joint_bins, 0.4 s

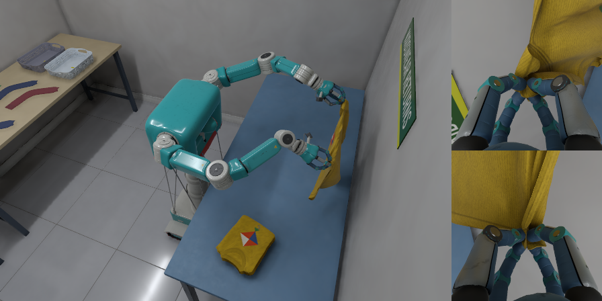R joints 94 38 -60 68 49 -63 97, 728 -132 436, 87 10 -49, 41 -69 59, 5, tips 0 -10 120, 9 0 119, 0 9 120, -8 0 119. L joints 103 47 -69 68 -122 63 -85, 722 198 506, 89 0 -46, -33 -70 -63, 5, tips 0 9 120, 9 0 120, 0 -9 119, -8 0 120. Torso joints 466. Base. Camera 658 -967 1383, -27 60 -75, 93 37 -4

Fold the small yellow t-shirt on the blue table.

117 136 130 157 134 110 139 0 128 128 128 128 128 128 128 128 128 128 128 128 122 140 128 157 141 148 138 0 128 128 128 128 128 128 128 128 128 128 128 128 128 128 128 128
